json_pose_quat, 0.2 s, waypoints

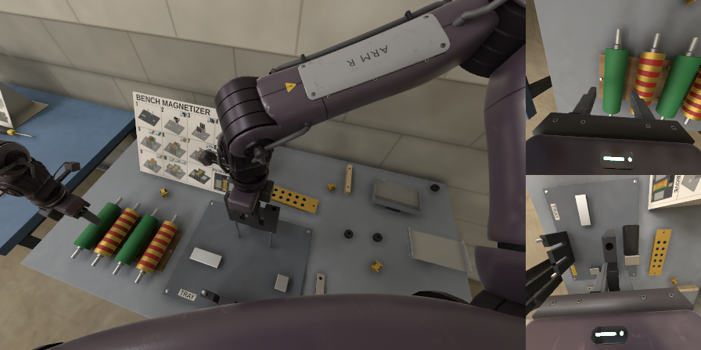R 359 -8 1059, 0 0 -100, 91 -41 -1, 16. L 465 489 910, 0 0 -100, -41 -91 0, 62. Base. Camera 129 -6 1510, 58 -7 -81, -12 -99 0
{"right": {"position": [0.359, -0.008, 1.059], "rotation": [0.002, -0.841, -0.542, 0.001], "gripper": 0.016}, "left": {"position": [0.465, 0.489, 0.910], "rotation": [0.000, 0.978, -0.211, 0.001], "gripper": 0.062}, "base": [0.000, 0.000, 0.000]}

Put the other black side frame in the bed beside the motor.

{"right": {"position": [0.359, -0.010, 1.047], "rotation": [-0.002, -0.843, -0.538, -0.004], "gripper": 0.000}, "left": {"rotation": [-0.002, 0.978, -0.209, 0.000]}, "base": [0.000, 0.001, 0.000]}
